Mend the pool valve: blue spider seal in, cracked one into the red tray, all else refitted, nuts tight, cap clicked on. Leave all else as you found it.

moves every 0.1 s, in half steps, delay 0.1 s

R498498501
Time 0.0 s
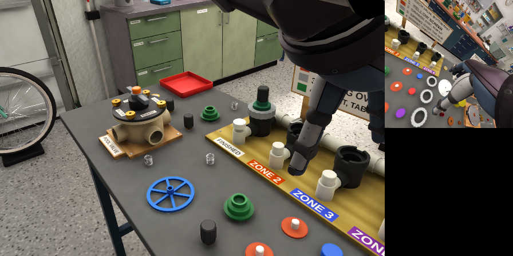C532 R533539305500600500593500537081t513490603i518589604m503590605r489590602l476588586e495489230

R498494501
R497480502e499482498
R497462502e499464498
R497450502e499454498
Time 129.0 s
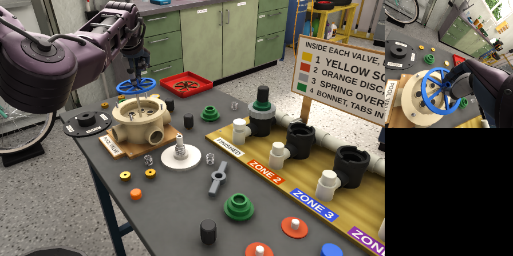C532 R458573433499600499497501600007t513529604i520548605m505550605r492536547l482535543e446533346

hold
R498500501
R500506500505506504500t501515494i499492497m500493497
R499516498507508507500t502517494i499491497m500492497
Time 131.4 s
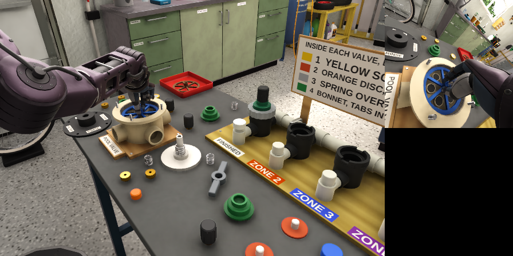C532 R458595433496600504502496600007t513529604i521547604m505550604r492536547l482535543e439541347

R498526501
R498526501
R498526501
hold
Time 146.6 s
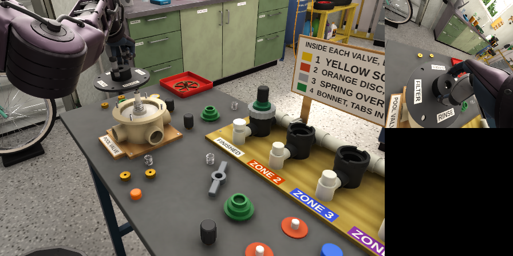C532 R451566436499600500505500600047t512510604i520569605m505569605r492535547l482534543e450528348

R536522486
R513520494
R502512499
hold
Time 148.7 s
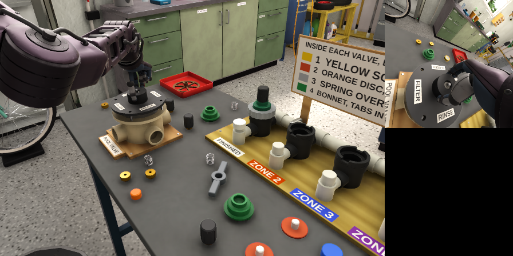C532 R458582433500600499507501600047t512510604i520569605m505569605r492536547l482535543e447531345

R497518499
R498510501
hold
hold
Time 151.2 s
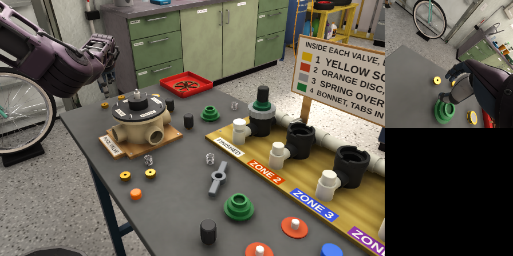C532 R421600476500600499458501591035t513515604i520563605m505564605r492534555l482533550e433548391

R485534514502492499500
R493518504502496499500
hold
hold
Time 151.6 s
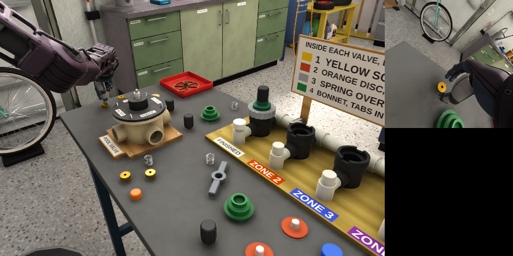C532 R417608481500600499451501587035t513515604i520563605m505564605r492534555l482533550e428549397

hold
R499510498
R499520498
R498524501
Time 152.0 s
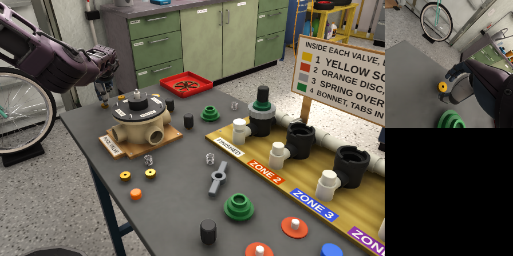C532 R417610480500600500451500587035t513515604i520563605m505564605r492534555l482533550e428549397

R498522501t500504500i500496500m500496500
hold
R497504499t500504500i500496500m500496500
Rt500504500i500496500m500496500
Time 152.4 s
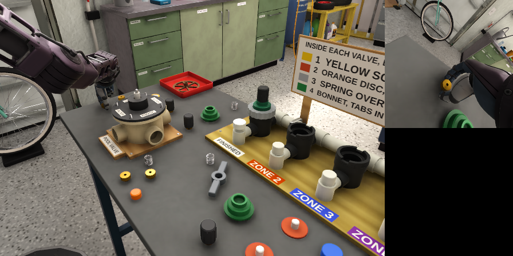C532 R417613480500600499451500587029t513518604i520560605m505560605r492534555l482533550e426550398

R498500501i500496500m500496500
Rt500503500i500496500m500496500
Rt500503500i500496500m500496500
Rt500504500i500496500m500496500
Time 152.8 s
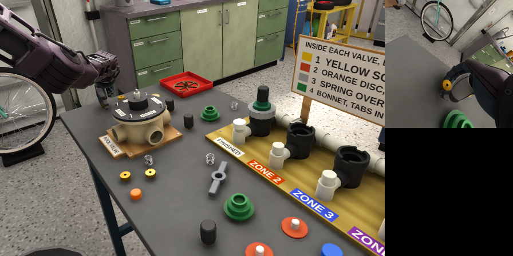C532 R417613481500600500451500587022t513521604i520556605m505556605r492534555l482533550e426550399

Rm500496500
Rt500499500i500501500m500498500
R497498499t500504499i500498499m500499499l500500499
R497488499500498500500t500509498i500496499m500497499r500500498l500500498
R499474498t501512497i499494498m500496498
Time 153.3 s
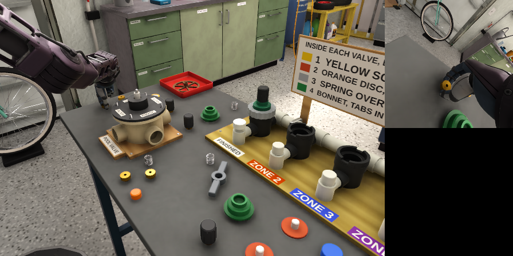C532 R417613481500600500451500587020t513521605i520554605m505553605r492534555l482533550e426550399

R506452487500492500500i499495499r500500497l501500498
R515436471500486500500i499494499m500495498l501500498
R525428453500480500500t501511497m500494498r500500498
R534428438500478500500i499493498r500500498l500500498
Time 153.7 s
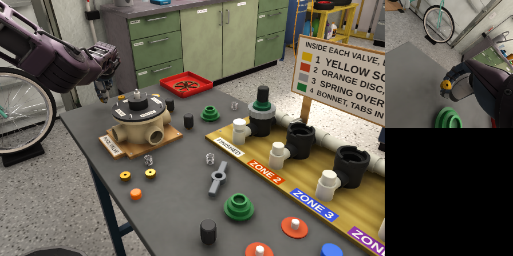C532 R419605478500600500447500585017t513524604i520554605m505553605r492534553l483533548e431548395

R539434427498476501500r500500498l500500498
R542440421498476501500r500500498
R543446420500476500500
R544452417500474500500t501512497r499500498l500500498
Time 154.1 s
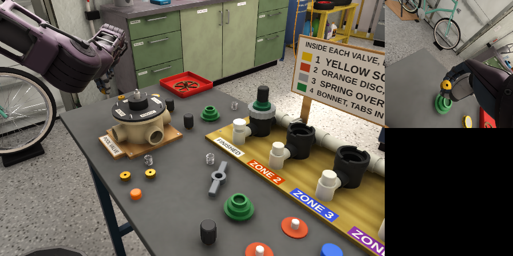C532 R427591464500600500434500575017t513524604i520553605m505553605r492533550l482533546e442542383

R546458413498476501500
R546466413498476501500e536454434
R543480420498478501500e533450441
R539494427498480501500r500501499l500501499
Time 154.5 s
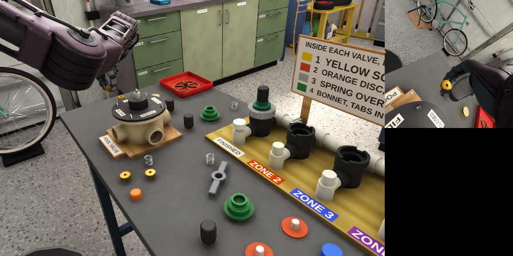C532 R436582446500600500422500563017t513523604i520553605m505553605r492533549l482533544e450534369

R525508450498486501500
R513518475500492500500
R503516493500496500500
hold
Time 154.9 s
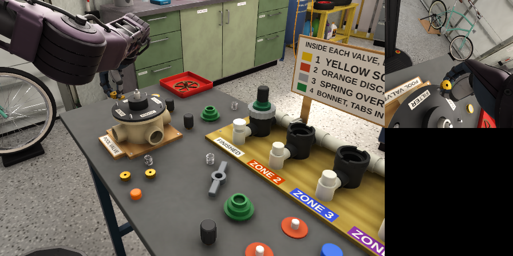C532 R442583436500600500416500554017t513523604i520553605m505553605r492534548l482534543e452530362

Rr500501499l500501500
hold
hold
R496504500
R496508500
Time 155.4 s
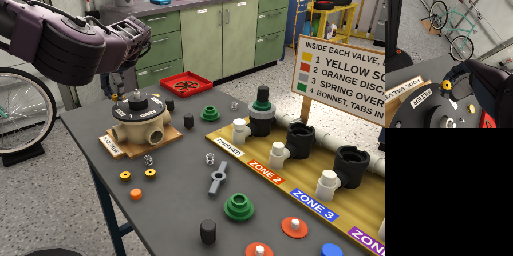C532 R442584436500600500416500554017t513523604i520553605m505553605r492535547l482535543e452530362

R497512502
R498512501
R498512501
R498510501
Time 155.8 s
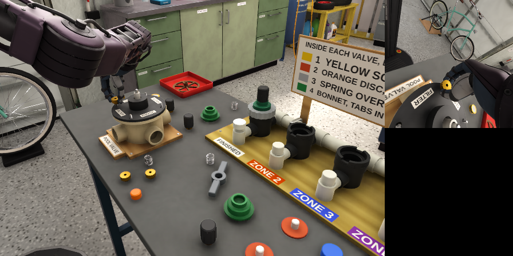C532 R442587436500600500416500554017t513523604i520553605m505553605r492535547l482535543e452531362

hold
hold
R497500499
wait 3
R498500501499522498500
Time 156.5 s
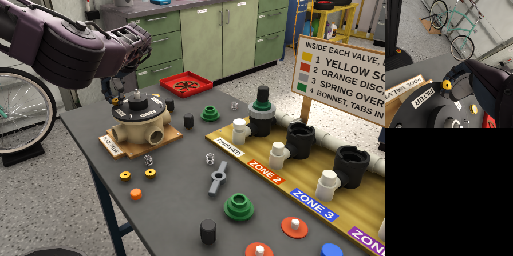C532 R442588436500600500416500554017t513524604i520553605m505553605r492535547l482535543e451532362

R498500501500540500500t501509498i499495499m500496499r500501500
R495500503500532500500t500503500i500498500m500499500
R493500504500514500500t500499500i500501500m500501500r500499500
Rt500497500i500503500m500503500r500499500
